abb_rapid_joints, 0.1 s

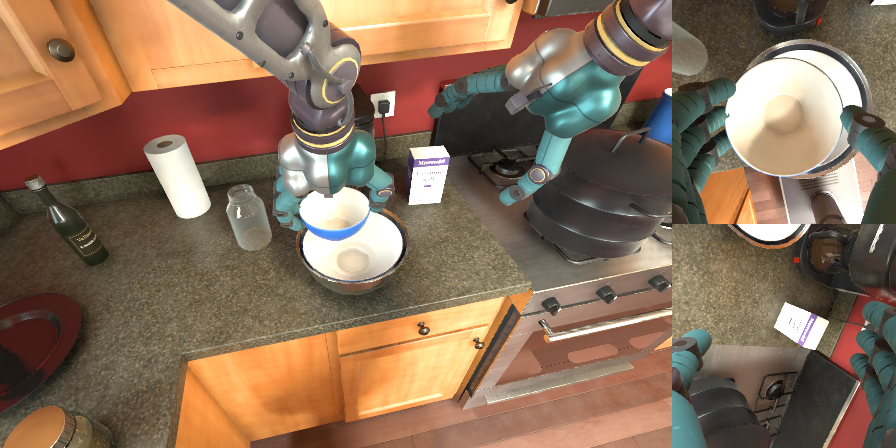R joints -28 17 -29 120 13 13 -38, 723 -154 323, 52 22 -82, 76 31 57, 185, tips 0 -108 232, 37 105 235, 0 106 235, -37 105 235. L joints 16 30 27 115 111 -31 -41, 738 139 227, 41 -8 -91, -20 -98 0, 140, tips 0 86 232, 37 -69 235, 0 -82 234, -37 -78 235. Torso joints 224. Camera 227 211 644, 73 -11 -67, -19 -98 -5
T_ROB_R: MoveAbsJ [-28.2,17.4,-29.4,120.5,13.2,12.9,-37.8], vmax, fine, tool0;
T_ROB_R: g_MoveTo 185.4;
T_ROB_R: Set_thumb [0.0,-108.1,232.2];
T_ROB_R: Set_index [36.8,105.4,235.0];
T_ROB_R: Set_middle [0.0,105.7,234.8];
T_ROB_R: Set_ring [-36.8,105.1,235.1];
T_ROB_L: MoveAbsJ [15.8,30.4,27.0,114.9,110.8,-31.0,-41.1], vmax, fine, tool0;
T_ROB_L: g_MoveTo 140.4;
T_ROB_L: Set_thumb [0.0,86.4,232.3];
T_ROB_L: Set_index [36.8,-69.0,234.6];
T_ROB_L: Set_middle [0.0,-82.3,234.5];
T_ROB_L: Set_ring [-36.8,-77.7,234.5];
Set_torso [223.8];

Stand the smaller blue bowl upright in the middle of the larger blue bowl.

T_ROB_R: MoveAbsJ [-28.2,17.4,-29.4,120.5,13.1,12.9,-37.8], vmax, fine, tool0;
T_ROB_R: g_MoveTo 185.3;
T_ROB_R: Set_thumb [0.0,-108.1,232.4];
T_ROB_R: Set_middle [0.0,105.1,234.9];
T_ROB_R: Set_ring [-36.9,105.0,235.2];
T_ROB_L: MoveAbsJ [12.9,32.1,26.5,114.8,107.9,-30.9,-37.0], vmax, fine, tool0;
T_ROB_L: g_MoveTo 125.4;
T_ROB_L: Set_thumb [0.0,64.0,232.5];
T_ROB_L: Set_index [36.9,-64.4,234.7];
T_ROB_L: Set_middle [0.0,-63.2,234.3];
T_ROB_L: Set_ring [-36.9,-62.2,234.5];
